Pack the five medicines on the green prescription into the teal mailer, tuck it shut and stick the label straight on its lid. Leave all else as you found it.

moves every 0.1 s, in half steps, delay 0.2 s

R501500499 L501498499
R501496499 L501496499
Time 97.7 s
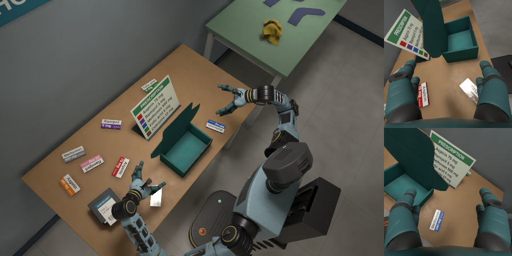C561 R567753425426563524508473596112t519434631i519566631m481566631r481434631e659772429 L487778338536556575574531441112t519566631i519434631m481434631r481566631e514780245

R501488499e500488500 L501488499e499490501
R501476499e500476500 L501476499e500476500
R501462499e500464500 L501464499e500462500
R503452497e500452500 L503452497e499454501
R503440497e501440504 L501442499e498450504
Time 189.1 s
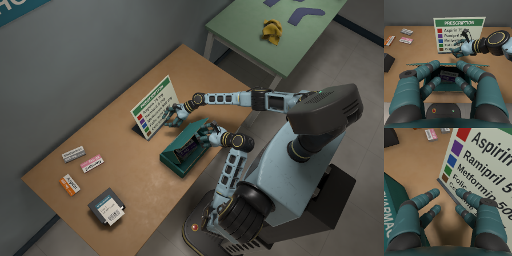C561 R504802421429567478470500595028t518478631i519522631m481522631r481478631e605726410 L541749378440564548563500578028t518522631i519478631m481478631r481522631e551744285

L476510509495502494500e518500502
L478524509e514502495
L485538508
L493544504503500500500
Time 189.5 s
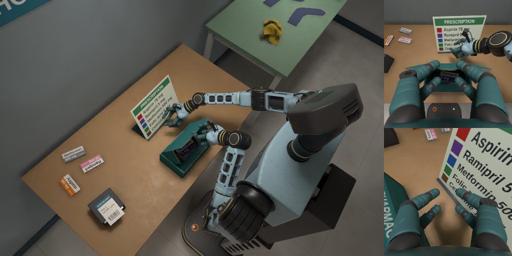C561 R504802421429567478470500595028t518478631i519522631m481522631r481478631e605726410 L537751380443567547564500577028t518522631i519478631m481478631r481522631e553744286

L510546488505500506500
L531542472508500509500
L544542460507502507500
L550544457
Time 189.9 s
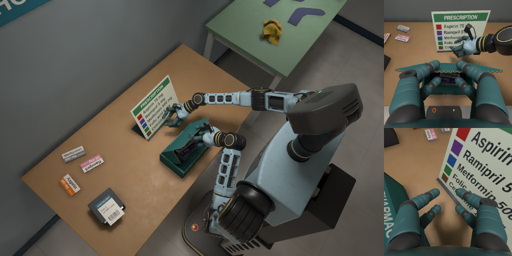C561 R504802422429567478470500595028t518478631i519522631m481522631r481478631e605726410 L537758380442566548563500577028t518522631i519478631m481478631r481522631e553745281

L549548458
L546552461
L541554462
L538558465e504498475
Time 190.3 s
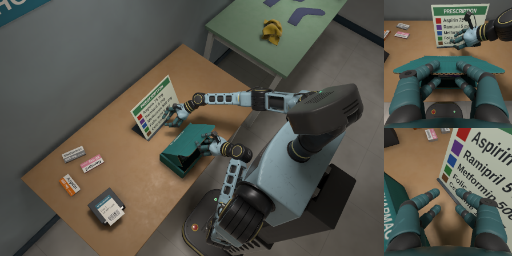C561 R504802421429567478470500595028t518478631i519522631m481522631r481478631e605726410 L546767372440563550564500577028t518522631i519478631m481478631r481522631e555745273

L535560468
L532566470500500500500
L530568473t500499501
R500500497 L525570477501500501500
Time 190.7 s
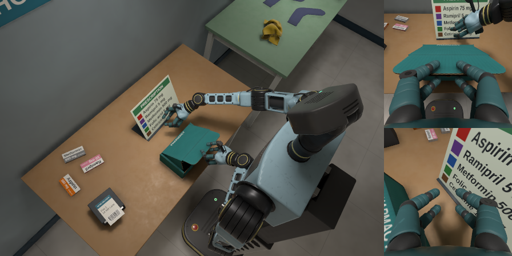C561 R504802421429567478470500595028t518478631i519522631m481522631r481478631e605726410 L552777368440563550564500577028t518522631i519478631m481478631r481522631e556744269

R496508487 L522572480i500500499
R491516478500502500500 L518574484501500501500
R487522468500502497500 L513576485501500501500e501502510
R487526465500502497500 L509574489503500503500i500500501e499502517
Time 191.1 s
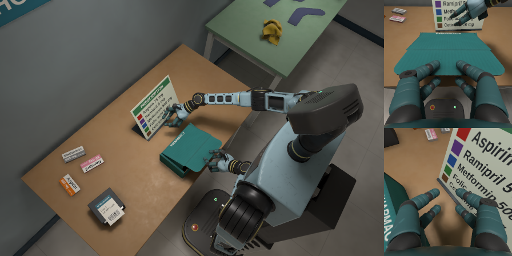C561 R504802421429566478470500595028t518478631i519522631m481522631r481478631e604727409 L557789364439562550564500577028t519522632i519478631m481478631r481522631e558744268

R490526466 L505572493503500503500t500500499
R496524471500502500500 L502568496
R504520478 L501558499501500501500
R509514483 L499550501501500501500
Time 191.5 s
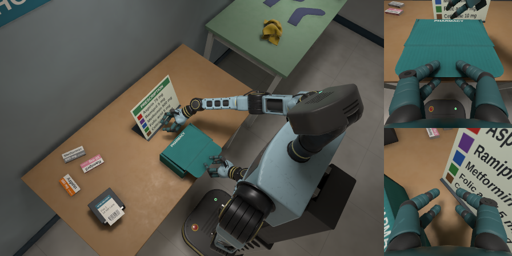C561 R502807415429567479471500596028t518478631i519522631m481522631r481478631e601728405 L558803362438559551564500577028t519522631i519478631m481478631r481522631e559744271

L493544507504502504500i500500499
R504504496 L485538511508502509500
L482526513511500512500
L481514515512500513500
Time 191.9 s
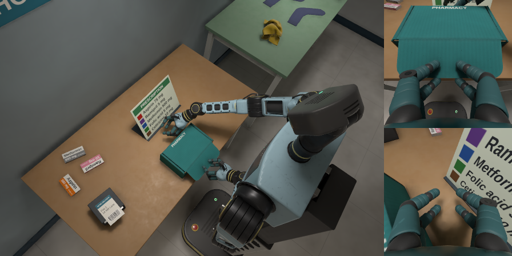C561 R503809412429567479472500596028t518478631i519522631m481522631r481478631e601729403 L557811363436556552564501577028t519522631i519478631m481478631r481522631e560745276

L482504513512500513500
L484496512512500513500t499501501i500501501
Rr500500499 L484486512512500513500
L484478512512500513500t500502501
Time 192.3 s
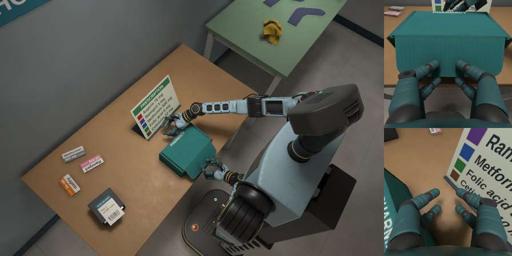C561 R503810413429567479472500596028t518478631i519522631m481522631r481478631e601729403 L555814365432547556564500577027t519521630i519478630m481478631r481522631e560744280

L482470513512500513500
Rr500497500 L481464515509500513500t500503501
L479460516508498512500i500499500e483500505
Rr500495500 L479458516508498509500
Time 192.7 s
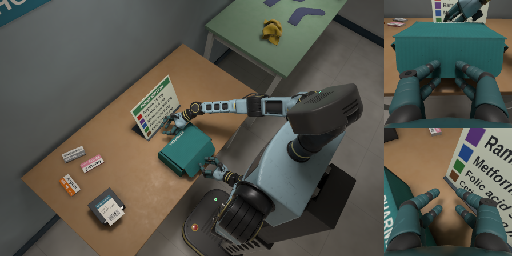C561 R502810413429567478471501596028t518478631i519522631m481522631r481481630e601729403 L552810367429537560564500577026t518521631i519478631m481478631r481522631e559744281

Rr500495501 L479460516
Rr500494501 L481460515500500500500t500504501m500500501
L484466512495500494500
L490472509491500490500
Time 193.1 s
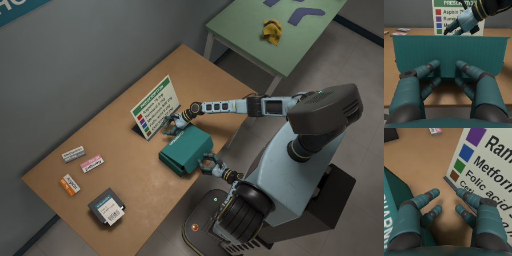C561 R502810413429567478471500596028t518478631i519522631m481522631r481480631e601729403 L549803370427532561564500577027t518521631i519478631m481478631r481522631e556745280

Rr500496500 L490478507489498488500t501503501
L493480507488498487500
R503498497 L491480505488498487500m500500499
L491482505489500485500
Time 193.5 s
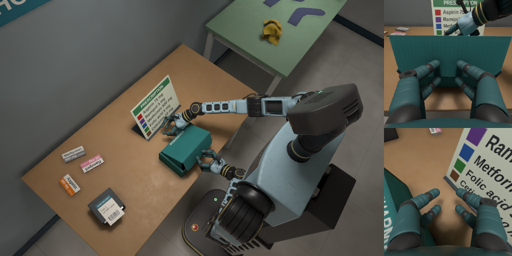C561 R502810413429567479471500596028t518478631i519522631m481522631r481477631e601729403 L548799371429540559564500577029t518523631i519478631m481478632r481522631e555745277

L491486505489500485500
L491488505488500484500t500501501
L493490504487500485500
L493492504487500485500
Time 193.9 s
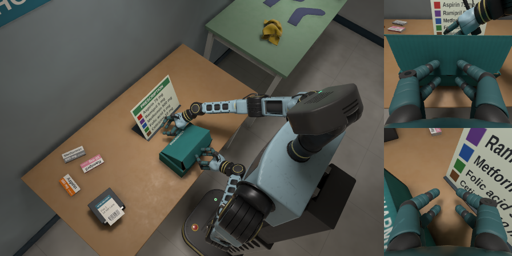C561 R503810413429567479472500596028t518478631i519522631m481522631r481477631e601729403 L547797372433550556564500577029t519523631i519478631m481478631r481522631e554745275

L494500503487498485500t499500500
L497506503488498487500e494500508
L501518499491500487500
L503528494492500491500
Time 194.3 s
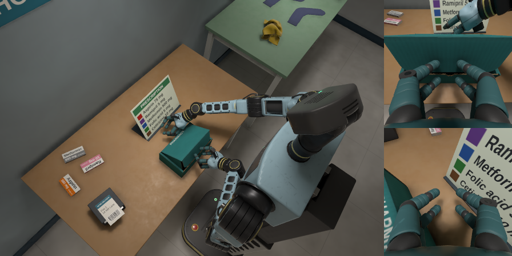C561 R503810413429567479472500596028t518478631i519522631m481522631r481477631e601729403 L546797373439561551564500577029t518523632i519478631m481478631r481522631e554745275

Rr500498500 L505532493495500494500t501500500
L505530493
L503518494
L502508496
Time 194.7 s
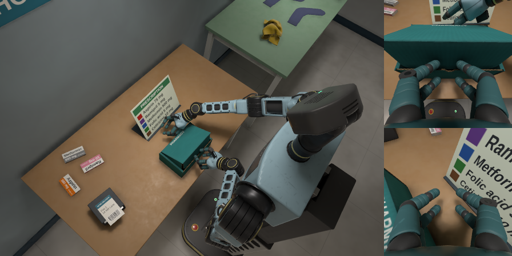C561 R503810413429567479472500596028t518478631i519522631m481522631r481477631e601729403 L547802372442565549564500577029t519522631i519478631m481478631r481522631e554745276

hold
hold
Rr500499500
R500496497 L500496497
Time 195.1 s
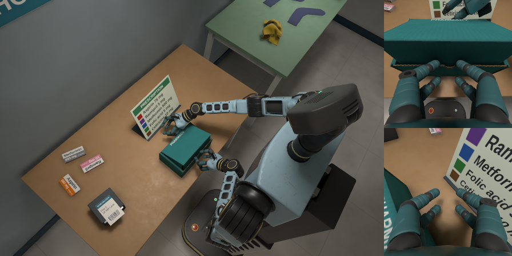C561 R503810413429567479472500596028t518478631i519522631m481522631r481477631e601729403 L547803372442565549564500577029t519522631i519478631m481478631r481522631e554745276

R496482501t500504499i500495499m500495499r500506499 L510488491
R490466509t500508498i500488497m500488497r500513497 L519476482t500500499
R493446520t500512496i500481494m500481494r500520493 L516454485
R504434529500498500500t500511496i500483493m500483493r500518493 L506434495t499500500
R532430535500492503500t500495502i500507502m500507502r500492502 L494420505501498501500e493500493
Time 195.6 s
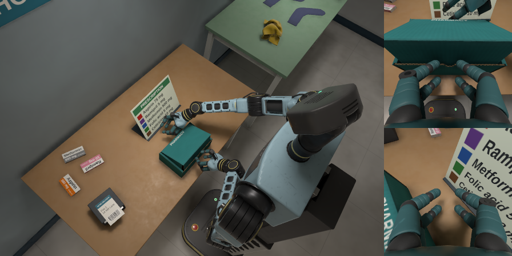C561 R501806414429567479472500596017t518483630i519516629m481516629r481484630e603728407 L549801370442566548564500577029t519522631i519478631m481478631r481522631e555745273

R562436541497484506500i500513505m500513505 L487416512
R587448542497480508500e587482548 L475418520503500503500
R600458541497476508500 L466426528
R606464539495476510500i500503501 L454446536503500503500t501500500
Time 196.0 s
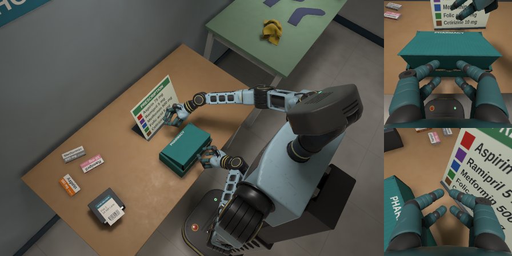C561 R508795421429566475467500594017t518482630i519515630m481516630r481484630e615724416 L548787371442565548564500577029t518522631i519478631m481478631r481522631e554745273

R606466536495476510500 L449470542503500503500
R603466536494476508500 L450502537504500504500
R599468534495476507500 L459526529504500504500
R588472531495478507500 L481540512504500504500
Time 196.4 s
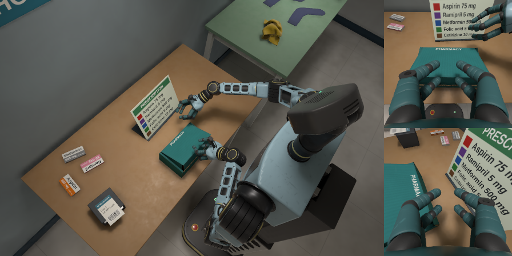C561 R526789428430562464454500589023t518480631i519519631m481520631r481480631e630721421 L540779378441564549564500577029t519522631i519478631m481478631r481522631e551745278

R575476526495482507500 L500544497
R549482515497488506500 L510542488e499500499
R524490505 L513540485
L510540488
